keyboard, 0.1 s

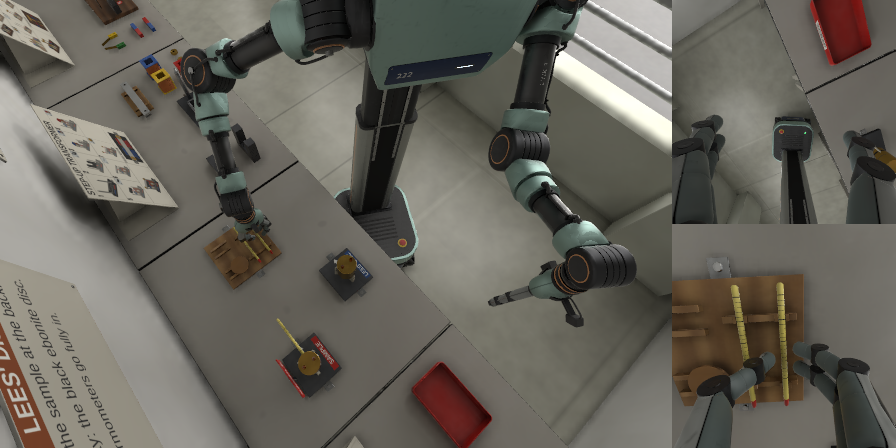R -259 1040 411, 1 100 1, 77 -1 64, 19, tips 0 -18 146, 12 18 146, -12 17 147. L 428 775 156, 0 100 0, -98 0 -19, 126, tips 0 75 145, 12 -74 147, -12 -74 147. Base. Camera 1084, 0 92 39, 100 0 0

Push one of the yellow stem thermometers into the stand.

R> d1 f3
